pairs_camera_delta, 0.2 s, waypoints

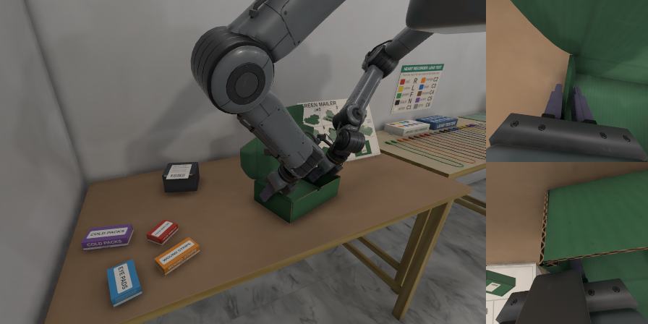R 275 58 899, -31 59 74, -78 28 -56, 13. L 81 108 762, -39 59 71, 78 -20 59, 21. Base. Camera 461, -1 -91 -41

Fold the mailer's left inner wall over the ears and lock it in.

R: position x=+2 y=+6 z=+3 rotation rx=+2.4 ry=-0.6 rz=+0.7 grip=-13 | L: position x=+0 y=+2 z=+0 rotation rx=-0.5 ry=-0.8 rz=+0.7 grip=-9 | base forward=+0 left=+0 turn_left=+0.0
